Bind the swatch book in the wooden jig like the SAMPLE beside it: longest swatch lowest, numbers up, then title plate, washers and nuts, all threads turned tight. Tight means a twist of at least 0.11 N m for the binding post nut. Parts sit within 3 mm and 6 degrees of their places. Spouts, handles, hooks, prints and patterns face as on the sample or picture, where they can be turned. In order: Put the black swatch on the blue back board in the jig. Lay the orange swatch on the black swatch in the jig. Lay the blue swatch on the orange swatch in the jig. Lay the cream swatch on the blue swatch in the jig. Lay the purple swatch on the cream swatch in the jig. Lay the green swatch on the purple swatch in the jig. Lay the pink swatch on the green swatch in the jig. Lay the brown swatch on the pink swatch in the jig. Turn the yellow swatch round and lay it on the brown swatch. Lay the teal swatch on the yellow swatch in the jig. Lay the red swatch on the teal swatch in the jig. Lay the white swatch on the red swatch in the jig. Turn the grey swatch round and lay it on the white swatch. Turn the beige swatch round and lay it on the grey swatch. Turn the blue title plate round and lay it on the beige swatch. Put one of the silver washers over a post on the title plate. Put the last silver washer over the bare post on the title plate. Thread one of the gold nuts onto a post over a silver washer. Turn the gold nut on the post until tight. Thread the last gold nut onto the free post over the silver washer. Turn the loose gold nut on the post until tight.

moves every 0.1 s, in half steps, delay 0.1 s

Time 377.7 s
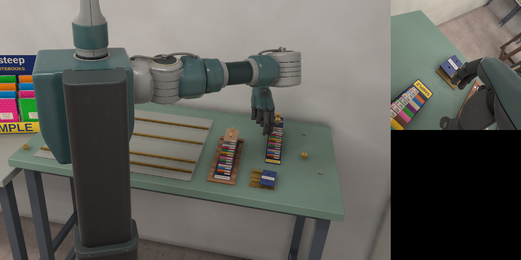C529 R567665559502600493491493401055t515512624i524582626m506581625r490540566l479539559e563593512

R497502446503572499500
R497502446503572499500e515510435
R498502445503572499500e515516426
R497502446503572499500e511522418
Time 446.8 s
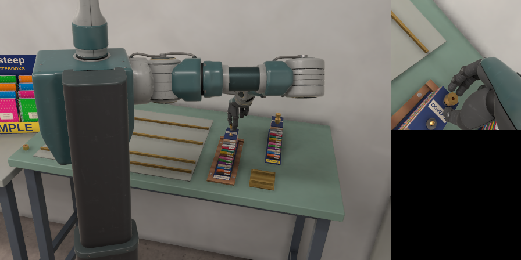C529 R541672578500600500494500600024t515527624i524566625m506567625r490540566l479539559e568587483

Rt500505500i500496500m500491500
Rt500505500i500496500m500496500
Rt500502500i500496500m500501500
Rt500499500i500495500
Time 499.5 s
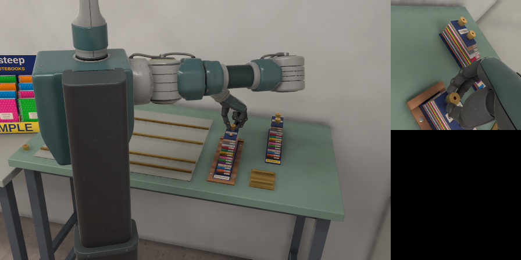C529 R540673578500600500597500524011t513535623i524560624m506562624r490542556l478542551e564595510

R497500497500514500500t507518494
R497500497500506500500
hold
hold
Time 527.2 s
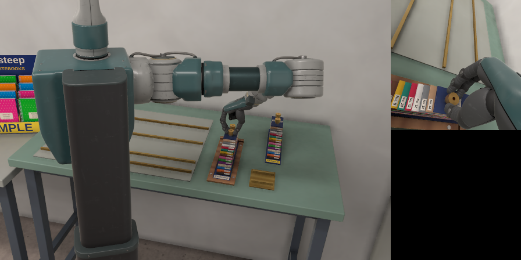C529 R539672567500600499422500563013t515533624i524561625m506561625r490542556l478542551e568587482

R496498498502550501500t501505499i499497499m500498499e500530450
Rt499500500i500499500m500499500
Rt500499500i500501500m500501500e501534483
Rt500499500i500502500m500502500
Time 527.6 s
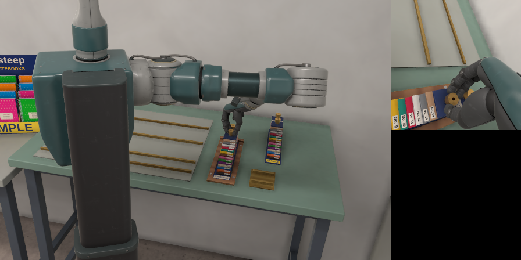C529 R539672567499600500438499578016t515531624i524562626m506561625r490542556l478542551e568591475

Rt501498500i500502500m500503500
Rt500498500i500503500m500503500
Rt500497500i500503500m500503500
Rt500498500i500503500r500498503l500499501
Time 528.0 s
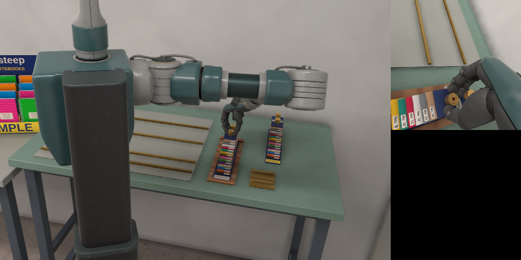C529 R539672567499600500438499578022t515528624i524565626m506565625r490542556l478542551e568592475

Rm500502500r500498506l501498505
Rl500498504
R498498499501488498500l500500504
R498496499501466498500t500499500r500500502l501499504
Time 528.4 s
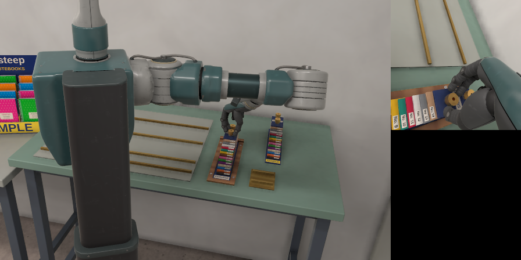C529 R539672567500600500435500576024t515528624i524567626m506567625r490540562l478540555e568592475

R498496499500438500500r500500502l501499504
R496496500500412500500r500500502
R497496501500398500500r500500502
R497494501500394500500r500500502
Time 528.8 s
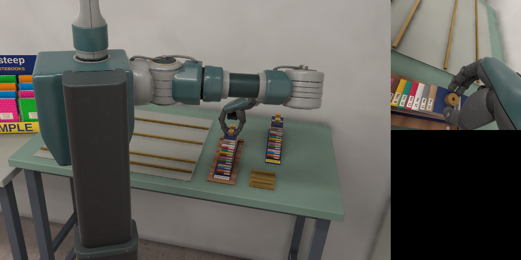C529 R539671567500600500404500527025t515527624i524567626m506567625r490540564l479539559e568594488

R497496501500394500500
R496498500501394498500
R496498498501394498500
R497500497501394498500e475496583
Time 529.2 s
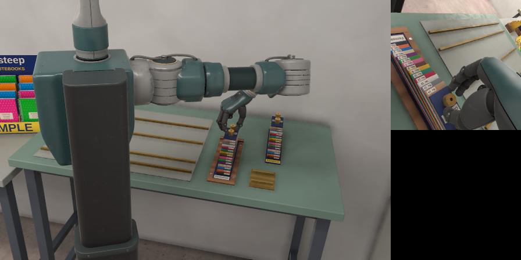C529 R539671568499600501413500450025t515527624i524567626m506567625r490540566l479539559e565594507

R499500497501394498500
R498500499499394497500
R497500497499394497500
R497500497501394498500
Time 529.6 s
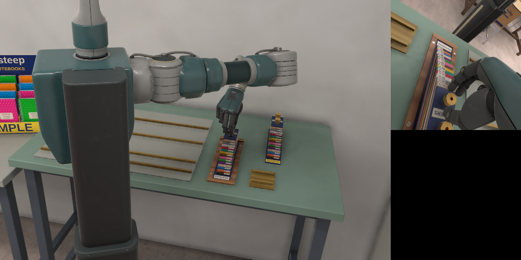C529 R539671568499600500475500403025t515527624i524567626m506567625r490540566l479539559e560594520

R499500497501396498500
R499500497501396498500
R497500497501396498500
R497498497501396498500
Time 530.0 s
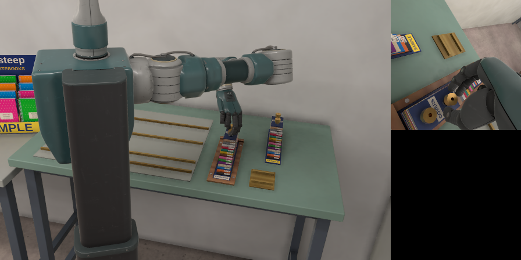C529 R539671568499600500552500414025t515527624i524567626m506567625r490540566l479539559e559594521

R497498497501396498500
R499498497501394498500
R499500497500394500500
R499502497500396500500
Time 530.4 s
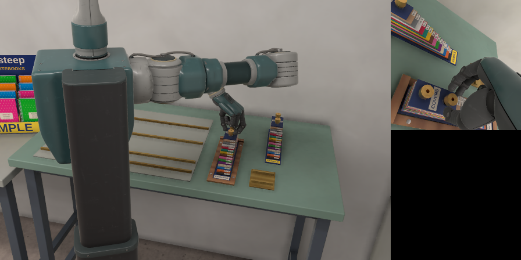C529 R538671568499600499599501487025t515527624i524567626m506567625r490540566l479539559e563594513

R499502497502396501500
R499500497502396501500
R500500496503406499500
R499502497503424499500
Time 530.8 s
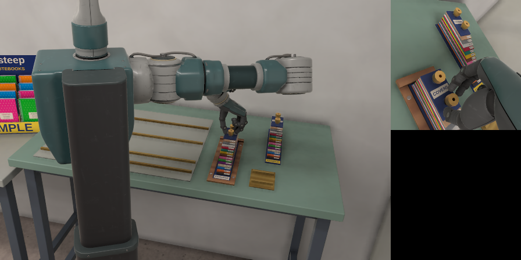C529 R538671567500600500586501550025t515527624i524567626m506567625r490540566l479539559e567592496

R498500499500450500500
Re503526458
R500500500502496501500
hold
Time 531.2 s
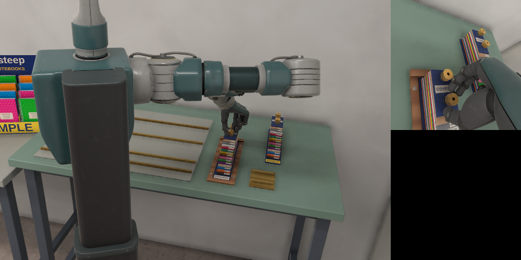C529 R538671567500600500573500569025t515527624i524567626m506567625r490540566l479539559e568590490

hold
R500500496
Rt500502500i500496500m500498500
Rt500508500i500494500m500496500
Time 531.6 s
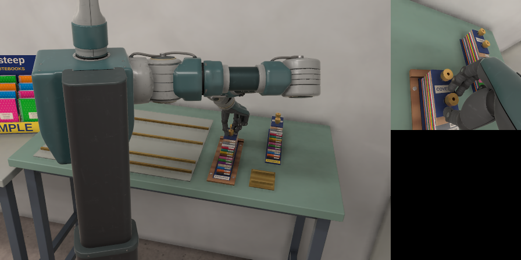C529 R538672567500600500573500569024t515527624i524566626m506566625r490540566l479539559e568590489

R499500497t500504500i500494500m500496500
Rt500504500i500494500m500495500
Rt500499500i500499499m500495500
Rm500495500
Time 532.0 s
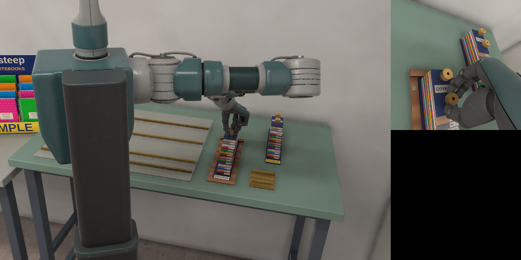C529 R538672567500600500573500569016t515530625i524562626m507561626r490540566l479539559e568590489

Rt500505499i499495499m500500499
Rt501510498i499493499m500499499r500500497l501501498
R496500498500504500500
R498502499500524500500i499493498m500497499r500500497l501500497
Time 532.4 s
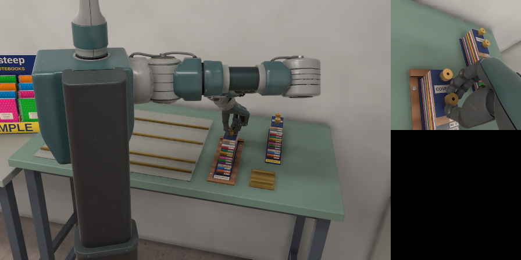C529 R538672567499600500574500568013t515532624i525561626m507561625r490540563l479540558e568590490

R498502499500550500500r500500497l500500498
R498502499498576499500m499496498l500500498
R498502499498596499500t502510497i498493498r500500497l500500498
R498502499498604499500t502511497l501501498
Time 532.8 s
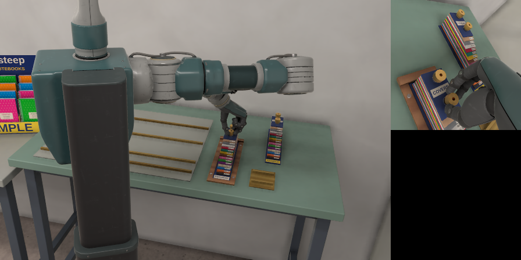C529 R538672567499600500598501522013t514532624i525560626m506560625r490540560l479540555e566593504

R498502499500606500500t502512496i498493498m500496499r500501497l501501498
R498500499500606500500l500501498
R498500499498606499500r500501498l500500498
R499500497498608499500l500501498
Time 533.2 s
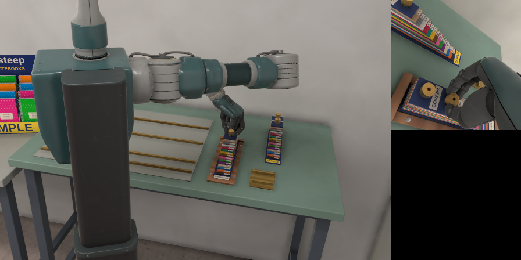C529 R539672567500600500584500446012t514532624i524560626m506560625r490541557l479541552e561596518

R499500497499608502500e487500529
R499500497499606502500t503511497m500496498r500501499l500501499
R499500497500606500500
R499500497500606500500
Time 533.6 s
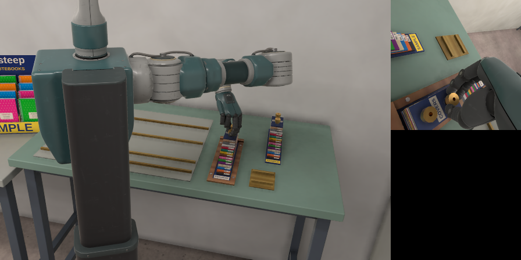C529 R539672567500600500520500402012t515532624i524560626m506560625r490542556l478542551e559596522

R501500498502606501500r499501499
R501500498502606501500
R499500497499606502500
R499500497499606502500
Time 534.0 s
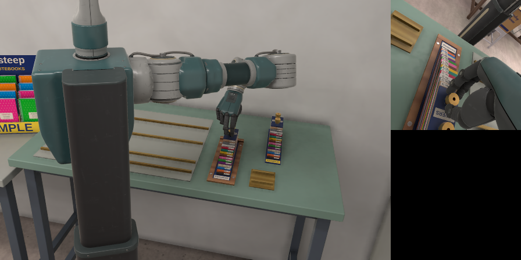C529 R539673567500600499444500417012t515532624i524560626m506560625r489543556l478542551e562596516

R502500496502606501500
R500500496502606501500
R500500496502606501500
R499500497500606500500e519480417
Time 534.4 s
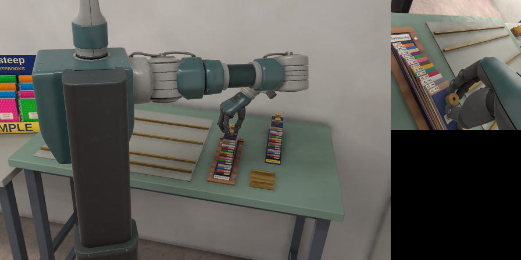C529 R539673567500600499402500482012t515532624i524560626m506560625r489543556l478542551e566591501

R500500496500606500500
R500500496502606501500e509480414
R500500496503602499500
R499500497501586498500
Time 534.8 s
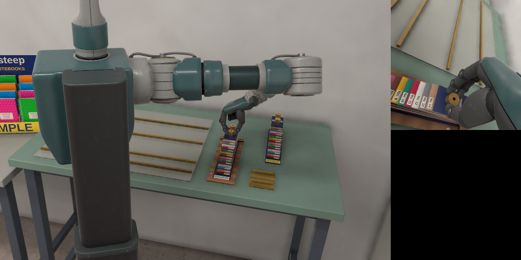C529 R539672567500600499418500557012t515533624i524560626m506560625r489543556l478542551e568586484

R499498497500564500500t502509498i499494498m500497499
R496498498502534501500t501503499i500498499m500499499
R496500498503512499500t500499500i500501500m500501500
Rt500499500m500501500
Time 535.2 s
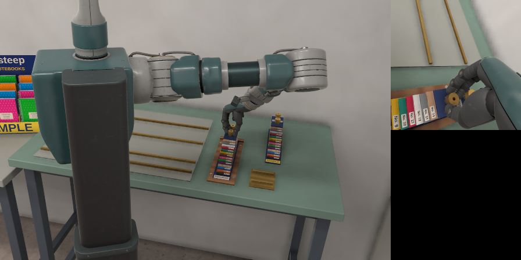C529 R539672567499600500438500579014t514531624i525561626m506561625r489543556l478542551e568581480

Rt500498500i499502500m500502500
Rt500498500i500502500m500502500
Rt500496500i500506500m500504500r500499502l500499501
Rt501497500i500506499r501497503
Ri499503499r500499506l501498505
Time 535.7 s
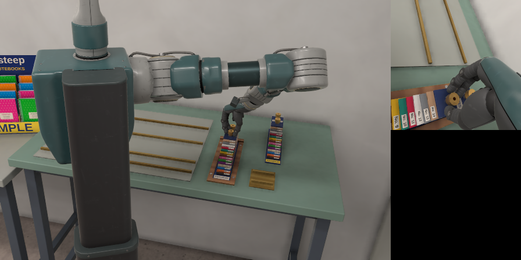C529 R539673567500600500438500579022t514528624i524566626m506565625r490542557l478541551e568581480

R498498499r500499504l501499503
R498498499500496500500l501499506
R499496497500476500500r500501504
R499494497500450500500r500501504l500499504
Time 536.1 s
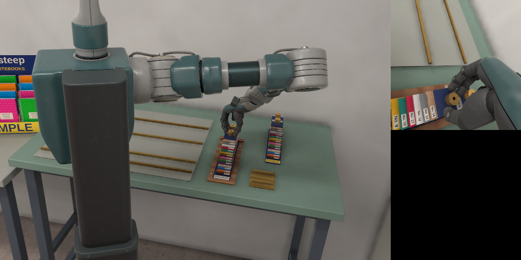C529 R539672567500600500436500577025t515527624i524567625m506566625r490540562l479539557e568582480

R497494501500424500500l500500502e504542537
R496496500500404500500r500500502
R497496503500396500500r500499501
R497496501500394500500
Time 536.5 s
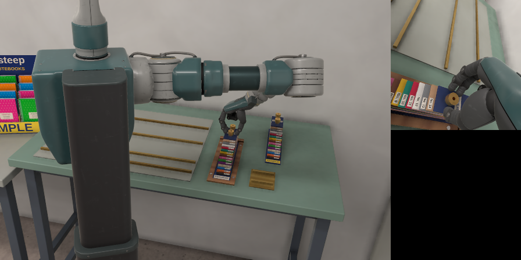C529 R539672566500600500404500527025t515527624i523567625m506566625r490541566l478539560e568590492

R496498500501394498500
R496500498501394498500
R497500497501394498500
R499500497499394497500
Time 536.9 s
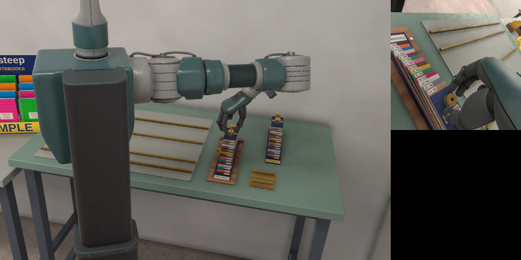C529 R539671567499600501413500450025t515527624i523567625m506566625r490540566l478539560e564594509

R499500497499394497500
R496500498499396497500
R496500498501396498500
R496500498501394498500e487500529
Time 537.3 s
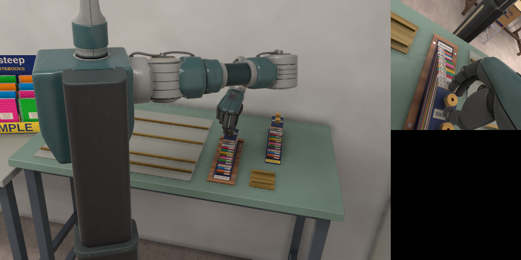C529 R539671567499600500484500401025t515527624i523567625m506566625r490540566l478539560e560596519

R497500497501394498500
R499498497501394498500
R500500496501396498500
R497500497501396498500
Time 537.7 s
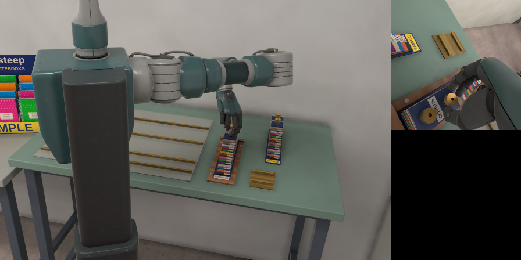C529 R539671567499600500552500415025t515527624i523567625m506566625r490540566l478539560e560596520

R497500497501396498500
R499498497501396498500
R499500497500396500500
R499502497500396500500
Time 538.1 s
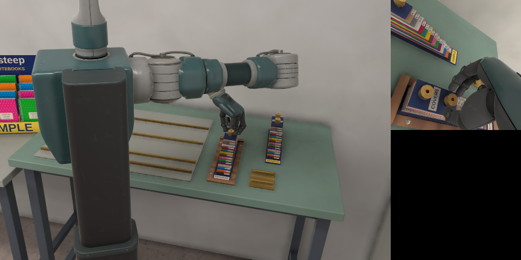C529 R538671567500600500597500477025t515527624i523567625m506566625r490540566l478539560e563594511

R499502497501396498500
R499500497501398498500
R499500497500414500500e517484416
R499500497502436501500
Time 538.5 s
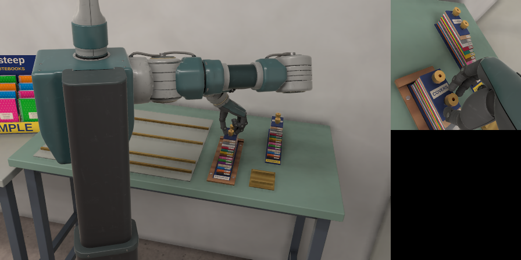C529 R538672567500600499586500551025t515527624i523567625m506566625r490540566l478539560e568591495

R499500497502466501500
hold
hold
R498500499500500500500
